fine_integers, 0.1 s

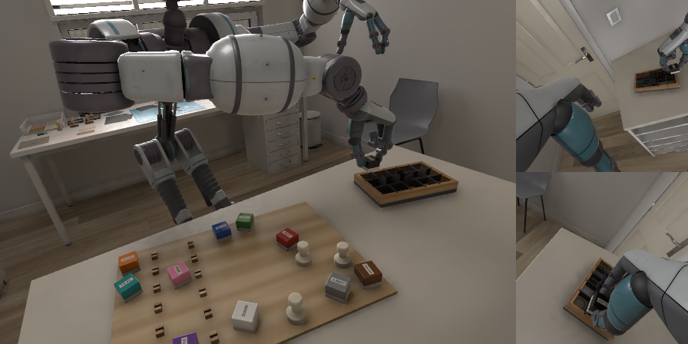R 785 95 102, 1 3 -100, 44 90 3, 16, tips 22 33 153, 23 83 155, 9 55 81. L 563 423 323, 0 0 -100, -100 0 0, 119, tips 22 14 152, 30 -130 154, 6 -130 154. Camera 1090 -558 425, -67 59 -44, 70 71 -10
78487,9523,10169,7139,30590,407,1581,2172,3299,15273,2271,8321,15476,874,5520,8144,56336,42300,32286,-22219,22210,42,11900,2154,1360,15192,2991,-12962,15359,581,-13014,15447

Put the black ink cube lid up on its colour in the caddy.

80356,15134,10074,8137,30208,496,35,2240,3844,15159,2311,7740,15364,870,5471,8214,56413,42346,32348,-22220,22216,-2,11900,2154,1360,15192,2991,-12962,15359,581,-13014,15447
